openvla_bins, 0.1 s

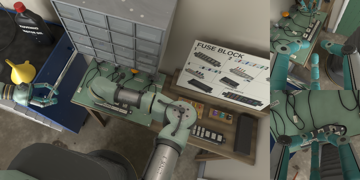R -99 17 857, 8 7 99, 34 94 -9, 12, tips 0 -15 145, 12 7 143, -12 7 144. L -354 34 785, 87 16 47, 29 62 -73, 30, tips 0 23 146, 19 -11 146, -20 -12 147. Base. Camera 1721, -1 -39 -92

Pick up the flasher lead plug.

120 124 131 139 133 147 42 128 128 128 128 128 128 128 128 128 128 128 128 128 128 128 53 128 128 128 128 128 128 128 128 128 128 128 128
